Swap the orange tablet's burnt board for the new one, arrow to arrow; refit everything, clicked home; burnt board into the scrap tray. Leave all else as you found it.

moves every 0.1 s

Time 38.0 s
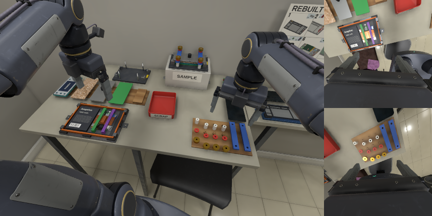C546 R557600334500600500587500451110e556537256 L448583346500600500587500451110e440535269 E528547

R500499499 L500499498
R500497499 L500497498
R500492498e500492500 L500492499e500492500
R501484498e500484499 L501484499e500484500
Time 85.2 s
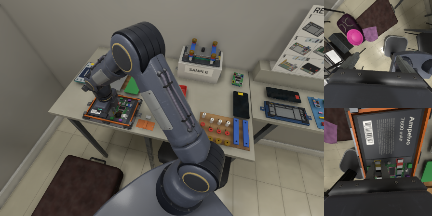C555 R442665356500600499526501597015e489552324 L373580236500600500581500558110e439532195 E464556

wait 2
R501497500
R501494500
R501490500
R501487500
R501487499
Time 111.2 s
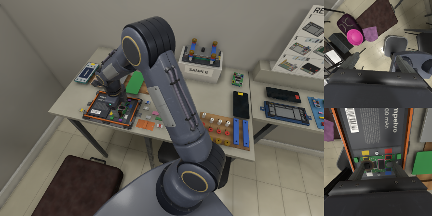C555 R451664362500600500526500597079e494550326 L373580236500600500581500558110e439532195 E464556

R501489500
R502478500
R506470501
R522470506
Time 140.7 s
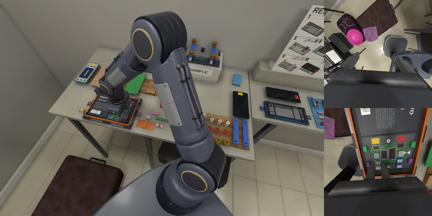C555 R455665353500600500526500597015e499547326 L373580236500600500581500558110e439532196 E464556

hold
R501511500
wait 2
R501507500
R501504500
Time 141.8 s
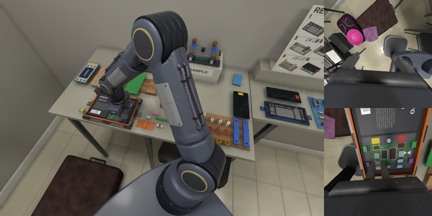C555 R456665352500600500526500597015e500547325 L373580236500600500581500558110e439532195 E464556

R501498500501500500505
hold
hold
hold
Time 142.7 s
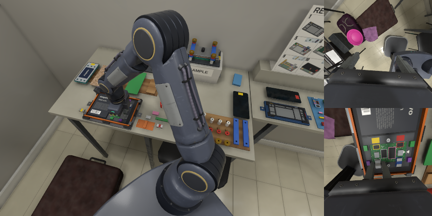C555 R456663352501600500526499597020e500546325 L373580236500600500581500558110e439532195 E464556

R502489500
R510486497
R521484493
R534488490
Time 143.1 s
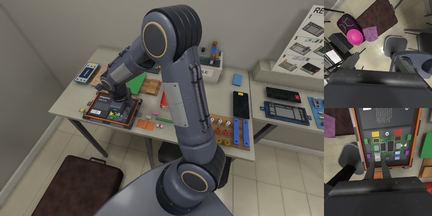C555 R461657350500600501526499597020e506543322 L373580236500600500581500558110e439532195 E464556

R544495488
R549499486
R549500486
R550500486
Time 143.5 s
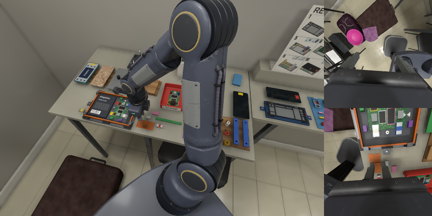C555 R480657345500600500526499597020e519537318 L373580236500600500581500558110e439532195 E464556

R549501486
R546506487
R539514488500500500500
R526519492
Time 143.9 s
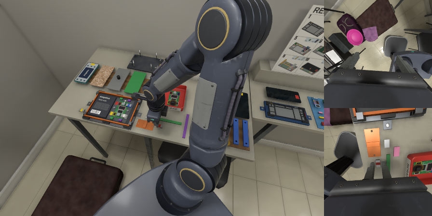C555 R497661340500600500526500597020e529535314 L373580236500600500581500558110e439532195 E464556

R512519496
R503512499
hold
hold
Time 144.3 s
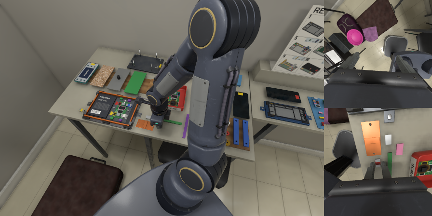C555 R499665339500600500526500597020e527537317 L373580236500600500581500558110e439532195 E464556

hold
R501502500500499501500
R500506500
R501507500
R500505500
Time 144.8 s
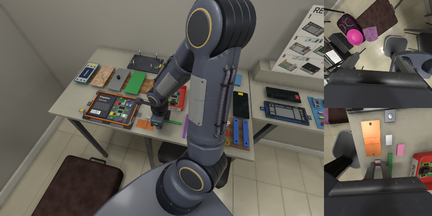C555 R499667339499600500525500597020e525537319 L373580236500600500581500558110e439532195 E464556

R501503500
hold
hold
hold
R500500499500500500480
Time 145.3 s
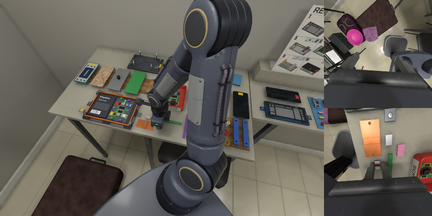C555 R499668340499600500525500597020e525538320 L373580236500600500581500558110e439532195 E464556

hold
hold
hold
hold
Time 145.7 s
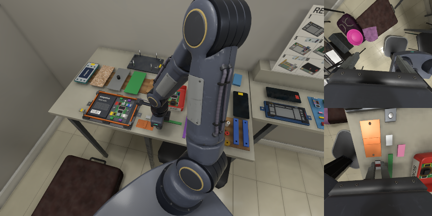C555 R499668339500600500525500597015e524538320 L373580236500600500581500558110e439532195 E464556

hold
R501497500
R501493500
R499485500
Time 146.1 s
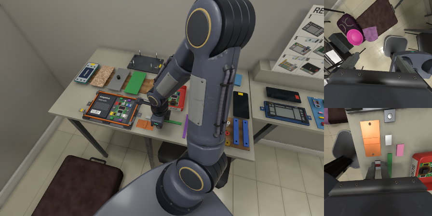C555 R499666340500600500525500597015e526537319 L373580236500600500581500558110e439532195 E464556

R495474502
R484472509
R469480518
R456491525e471506512
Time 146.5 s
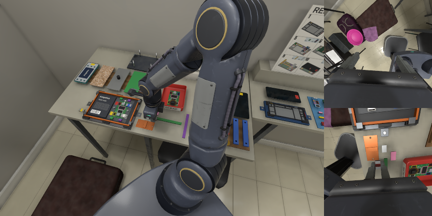C555 R489657345500600500525500597015e528535315 L373580236500600500581500558110e439532195 E464556

R451497528
R452499528500500500500
R453499528
R453500528
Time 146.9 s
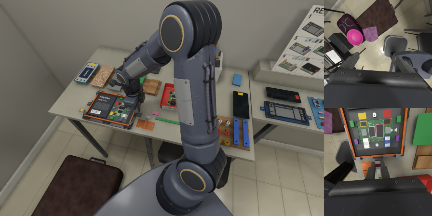C555 R472657356500600500525500597015e514541322 L373580236500600500581500558110e439532195 E464556

R453500527
R452500528
R453502527
R462507522
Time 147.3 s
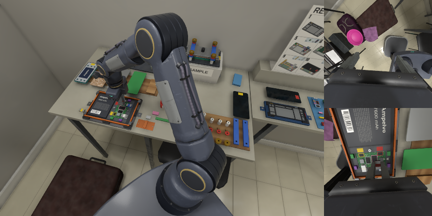C555 R451658368500600500525500597015e501549329 L373580236500600500581500558110e439532195 E464556

R475514515
R489514507
R498508502
hold
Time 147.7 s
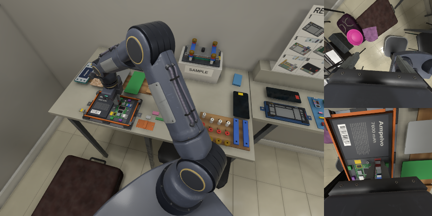C555 R446662371500600500525500597015e495555332 L373580236500600500581500558110e439532195 E464556

R501500500
hold
hold
R501502499
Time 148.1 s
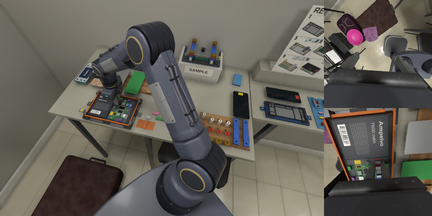C555 R446662371500600500525500597015e495556333 L373580236500600500581500558110e439532195 E464556

R501505499500501500500
R501505500
R501504500
R501505500
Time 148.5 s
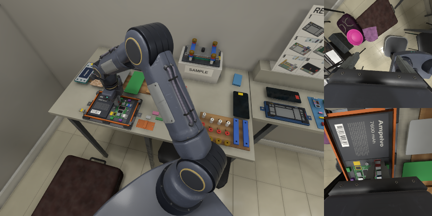C555 R446664371500600500526500597015e494557333 L373580236500600500581500558110e439532195 E464556

R501507500
R501508500
R501510500
R501511500
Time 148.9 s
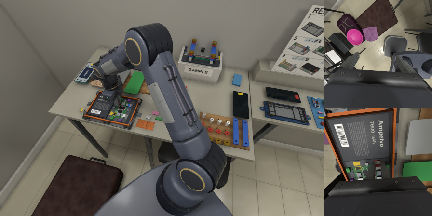C555 R445665372500600500526500597015e493557334 L373580236500600500581500558110e439532196 E464556

R501512500
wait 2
R501508500
R501504500
R501501500
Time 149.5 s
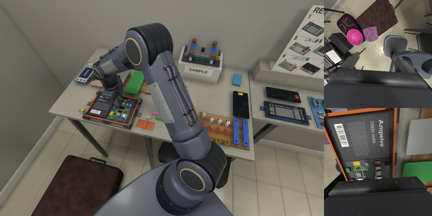C555 R446665372500600500526500597015e493557334 L373580236500600500581500558110e439532195 E464556

R501498500
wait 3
R501497500500500500510
R501497500500500500505
hold
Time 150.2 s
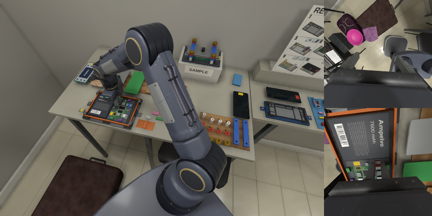C555 R446665371500600500526500597015e494557333 L373580236500600500581500558110e439532195 E464556

hold
hold
hold
R501499499
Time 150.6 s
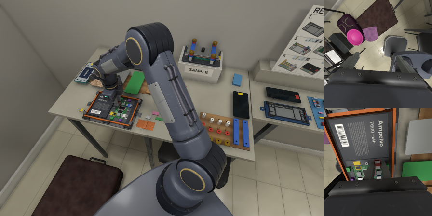C555 R446664371500600500526500597020e494556333 L373580236500600500581500558110e439532195 E464556

R501497499
R501493499
R501490500
R496487499
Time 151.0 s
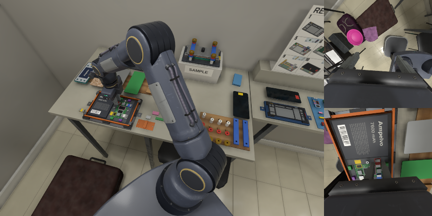C555 R446661372500600500526500597020e495555332 L373580236500600500581500558110e439532195 E464556

R486485497
R473486493
R461492491
R453497490
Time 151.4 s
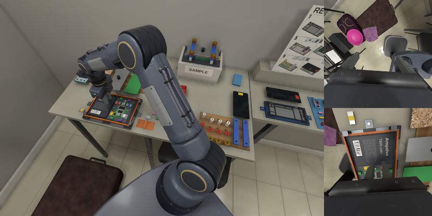C555 R436657370500600500526500597020e490557331 L373580236500600500581500558110e439532195 E464556

R451500490
R451500489
R451500489
R453503490
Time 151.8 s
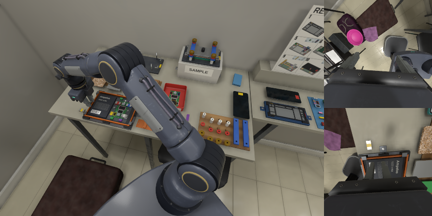C555 R415657366500600500526500597020e477567328 L373580236500600500581500558110e439532195 E464556

R456510491
R467516493
R483519496
R495516499
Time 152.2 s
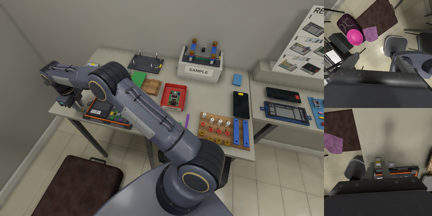C555 R401664363501600500526500597020e466580327 L373580236500600500581500558110e440532195 E464556

hold
hold
hold
hold
R501503500
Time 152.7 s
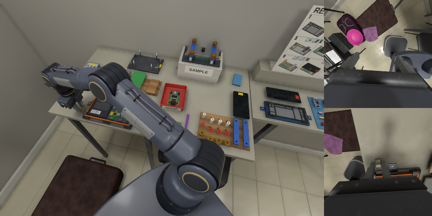C555 R401665363500600500526500597020e466581327 L373580236500600500581500558110e440532195 E464556

R501506500
R502507500
R502505500
hold
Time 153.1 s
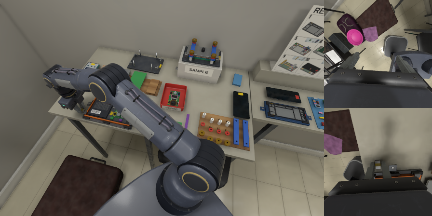C555 R401667363500600500526500597020e465582327 L373580236500600500581500558110e440532195 E464556

R501501500
R501500500500501500480
hold
hold
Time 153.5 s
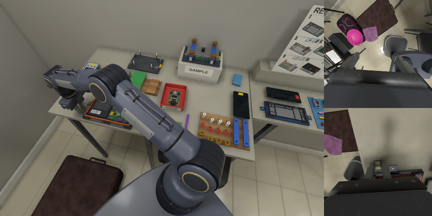C555 R401668363500600500527500596020e465582327 L373580236500600500581500558110e440532195 E464556

hold
hold
hold
hold
R501495499
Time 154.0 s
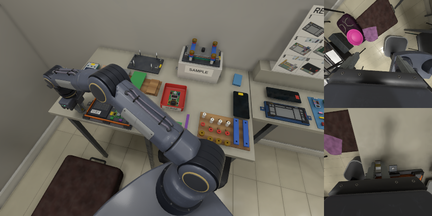C555 R401668363500600500527500596015e465582327 L373580236500600500581500558110e439532195 E464556

R502490499
R506478499
R514469498
R532473495
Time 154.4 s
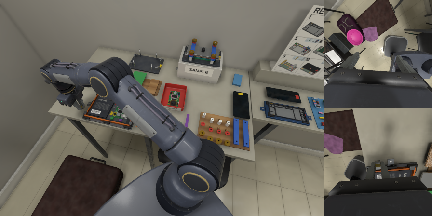C555 R404659362500600500527500596015e468576327 L373580236500600500581500558110e440532195 E464556

R549486492500499500500
R559495491
R560498491
R561501490
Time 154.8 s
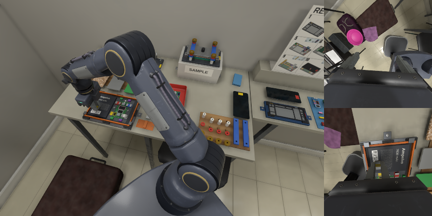C555 R427657359499600500526500597015e483558326 L373580236500600500581500558110e439532195 E464556

R556504490
R542511493
R525516495
R511513498
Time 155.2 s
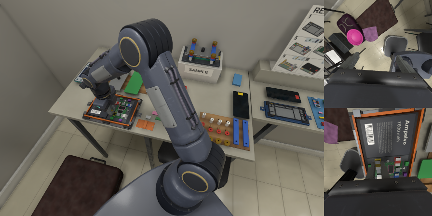C555 R441662356500600500526500597015e493551326 L373580236500600500581500558110e439532195 E464556

hold
hold
hold
R501502499
R500505499
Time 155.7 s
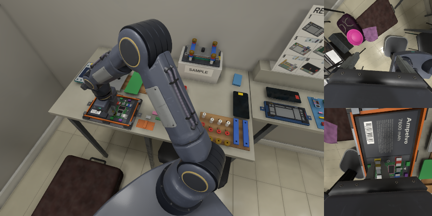C555 R442663356500600500526500597015e492552326 L373580236500600500581500558110e439532195 E464556

R501506500
R501504500
R501505500
R501507500
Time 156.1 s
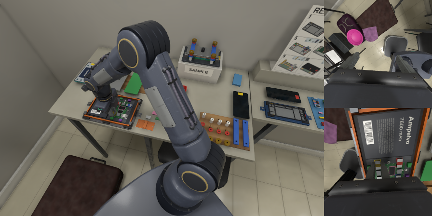C555 R442664356500600500526500597015e491553327 L373580236500600500581500558110e439532195 E464556

R501508500
R501510500
R501511500
R501512500
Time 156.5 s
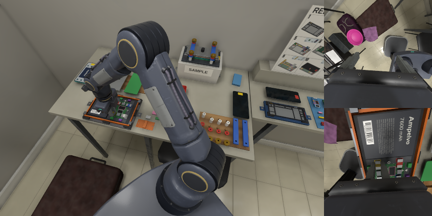C555 R441665356500600500526500597015e491553328 L373580236500600500581500558110e439532196 E464556

hold
R501512500
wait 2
R501508500
R501504500
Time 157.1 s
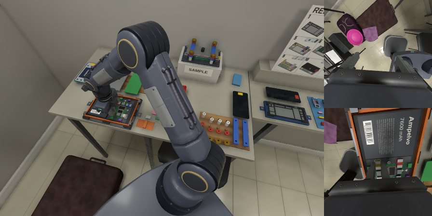C555 R441665356500600500526500597015e491553327 L373580236500600500581500558110e439532196 E464556

R501500500
R501498500
R501497500
R501497500500500500500
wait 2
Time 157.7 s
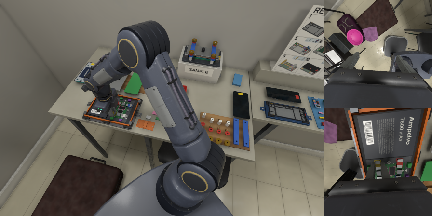C555 R442665356500600500526500597015e491553327 L373580236500600500581500558110e439532195 E464556

R501498500500500500510
R501498500500500500505
hold
hold
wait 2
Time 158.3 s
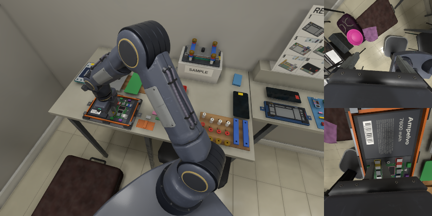C555 R442664356500600500526500597020e491553327 L373580236500600500581500558110e439532195 E464556

R501498499
R501496499
R501493499
R501490499e501496495
